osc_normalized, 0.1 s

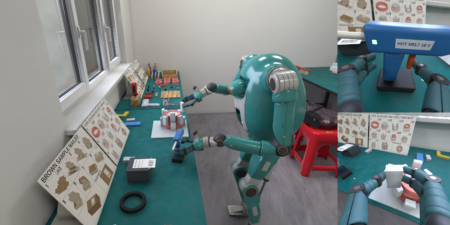R 455 -195 201, 87 28 -40, 33 -94 7, 32, tips 0 -24 146, 12 26 146, -12 24 147. L 507 173 86, 94 -22 -27, -23 -97 1, 77, tips 0 47 146, 12 -47 146, -12 -47 146. Base. Camera 536 1275 761, 2 -92 -39, -100 0 -4

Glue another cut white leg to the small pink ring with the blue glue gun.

[-0.016, -0.087, -0.043, 0.009, -0.019, -0.128, 0.73, 0.000, 0.000, 0.000, 0.000, 0.000, 0.000, 0.000, 0.000, 0.000, 0.000, 0.000, 0.000, 0.000, 0.000, 0.000, -0.17, 0.000, 0.000, 0.000, 0.000, 0.000, 0.000, 0.000, 0.000, 0.000, 0.000, 0.000, 0.000]
